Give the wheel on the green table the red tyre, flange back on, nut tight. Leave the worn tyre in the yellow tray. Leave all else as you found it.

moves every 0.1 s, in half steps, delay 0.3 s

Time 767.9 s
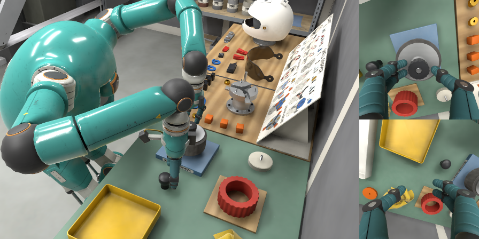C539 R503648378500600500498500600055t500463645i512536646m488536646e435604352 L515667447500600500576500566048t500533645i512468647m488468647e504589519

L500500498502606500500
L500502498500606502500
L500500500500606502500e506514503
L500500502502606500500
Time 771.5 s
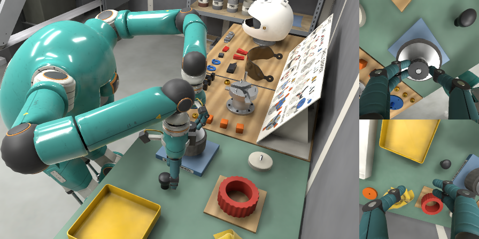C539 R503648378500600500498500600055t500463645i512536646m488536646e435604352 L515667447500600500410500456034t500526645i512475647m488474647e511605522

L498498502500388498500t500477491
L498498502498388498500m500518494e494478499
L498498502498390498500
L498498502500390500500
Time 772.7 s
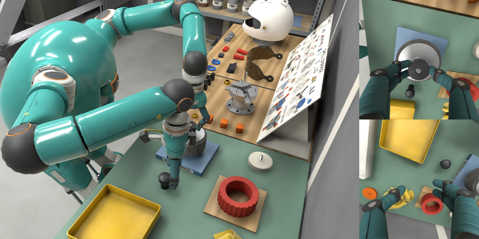C539 R503648378500600500498500600055t500463645i512536646m488536646e435604352 L515667447500600500598500481034t500526645i512476646m488475646e507595521

L500496498500388500500t500479492i500515495m500516495
L500496498498388498500t500484495i500511497m500512497
L500496500498396498500t500486496i500509498m500510498e481468490
L500496500500432498500t500495499i500503499m500503499
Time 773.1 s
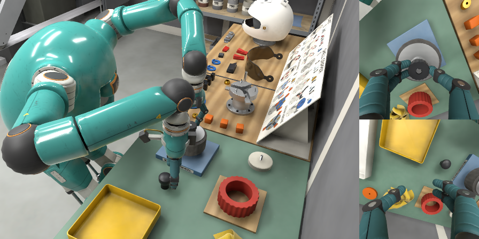C539 R503648378500600500498500600055t500463645i512536646m488536646e435605352 L515667447500600500580500560034t500527645i512476646m488475646e505590519

L502498500500472498500t500501500i500499500m500500499
L502498500t500502500i500498500m500498500
Lt500502500i500497500m500497500
Lt500503500i500496500m500496500
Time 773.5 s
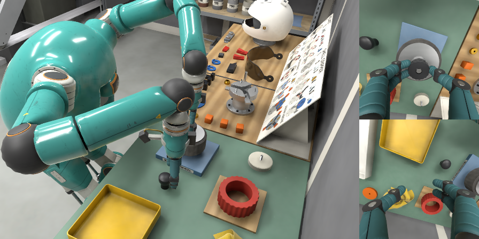C539 R503647378500600500498500600055t500463645i512536646m488536646e435604352 L515667447500600500523500597035t500527645i512475647m488474647e501585518

Lt500504500i500495500m500496500
Lt500503500m500497500
L500500500500506500500
L498502500502544502500
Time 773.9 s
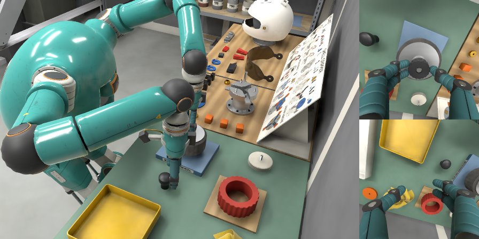C539 R503648378500600500498500600055t500463645i512536646m488536646e435604352 L515667447500600499520500598042t500530646i512472647m488471646e501585518

L498502500502586502500m500499500
L500500500502604502500
L500500500502608500500
L500502500500608500500
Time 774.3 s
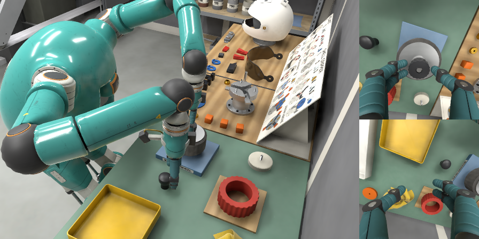C539 R503648378500600500498500600055t500463645i512536646m488536646e435604352 L515667447500600500542500591047t500533645i512468647m488469646e503587518

L500500500500608502500
L500500500502610502500
L500502500502610502500
L500502500502608502500
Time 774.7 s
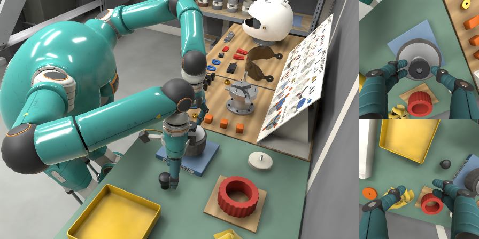C539 R503648378500600500498500600055t500463645i512536646m488536646e435604352 L515667447500600500591500542048t500533645i512468647m488468646e505591520

L500500500502608500500
L500500500500608500500e506514501
L498500500500608502500
L500500500502608502500
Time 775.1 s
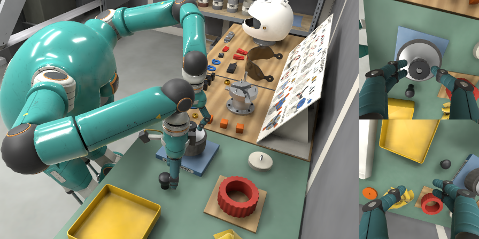C539 R503648378500600500498500600055t500463645i512536646m488536646e435604352 L515667447500600500593500463048t500533645i512468647m488468646e508596521

L500500500502608502500
L500500500502608502500
L498502500500610502500e504512504
L500500498500610500500
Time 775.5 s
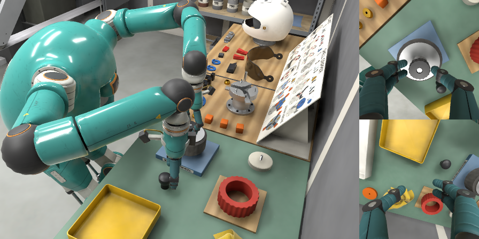C539 R503648378500600500498500600055t500463645i512536646m488536646e435605352 L515667447500600500527500404048t500533645i512468647m488468646e509601521

L500500500500608500500
L500502500502608502500
L500500500502608502500
L500500498500608502500
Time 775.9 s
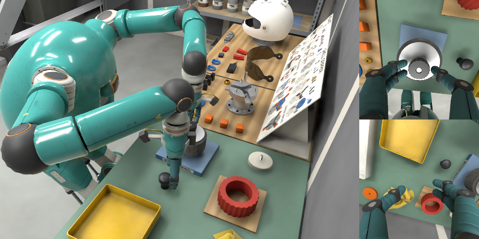C539 R503647378500600500498500600055t500463645i512536646m488536646e435604352 L515666447500600500457500410048t500533645i512468647m488468646e510603522

L500500500502608502500e502508498
Re498496500 L500500500502608502500
L500500500500608502500
L500498500500610502500
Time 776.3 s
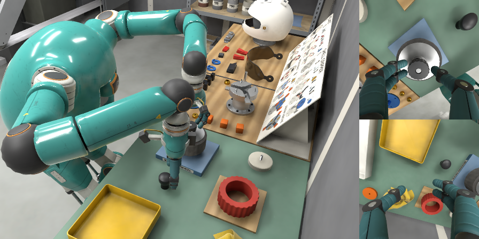C539 R503648378500600500498500600055t500463645i512536646m488536646e435604352 L515667447500600500405500469048t500533645i512468647m488468646e511607522

L498504502502602502500t500496500i500504500m500504500
L500498498500570500500t500495500i500505500m500505500
L500500498500534500500t500495500i500505500
L500500500500516500500t500495500i500505500m500505500
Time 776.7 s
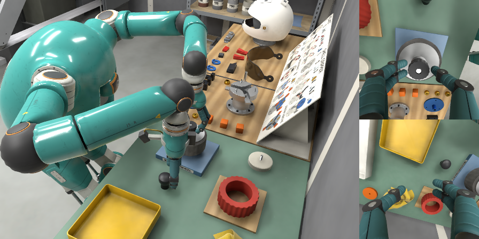C539 R503648378500600500498500600055t500463645i512536646m488536646e435604352 L515667447500600500412500548048t500533645i512468647m488468646e511608522

L500500500500510500500t500499500i500505500m500501500
L500500500500508500500i500505500m500499500
L500502500500498500500t500494498i500504499m500504499
L500500502500456500500t500484495i500510497m500511497
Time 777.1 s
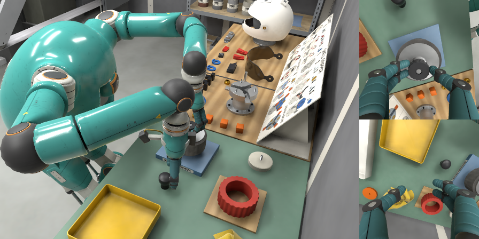C539 R503648378500600500498500600055t500463645i512536646m488536646e435604352 L515666447500600500435500576038t500528646i512474647m488473647e511609522

L500500502500414498500t500481494i500512496m500514497
L500500500500394498500t500483495i500513496
L500500502498388498500t500481494i500514495m500515496
L500500502498388498500t500479493i500516495m500517495e496480504
